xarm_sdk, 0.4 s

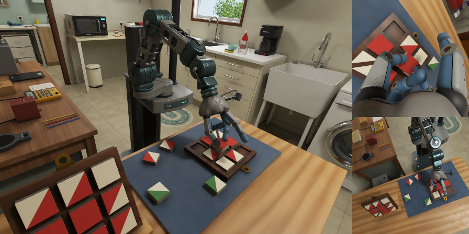R 636 -99 92, 54 0 -84, 12 -99 7, 27, tips 0 -23 158, 94 0 157, 0 23 159, 23 0 99. Base. Camera 970 -569 494, -68 52 -51, 58 81 6
arm.set_servo_cartesian([635.8, -99.2, 91.5, 175.0, -32.1, 9.3])
arm.set_gripper_position(144)
arm.move_thumb(0.0, -22.7, 157.9)
arm.move_index(93.6, 0.0, 157.3)
arm.move_middle(0.0, 23.4, 159.3)
arm.move_ring(23.4, 0.0, 98.7)
base.move(0.0, 0.0, 0.0)

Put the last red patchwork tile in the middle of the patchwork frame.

arm.set_servo_cartesian([627.3, -79.2, 79.1, 174.4, -31.2, 9.1])
arm.set_gripper_position(67)
arm.move_thumb(0.0, -13.1, 154.0)
arm.move_index(93.1, 0.0, 156.9)
arm.move_middle(0.0, 9.1, 153.1)
arm.move_ring(23.3, 0.0, 98.7)
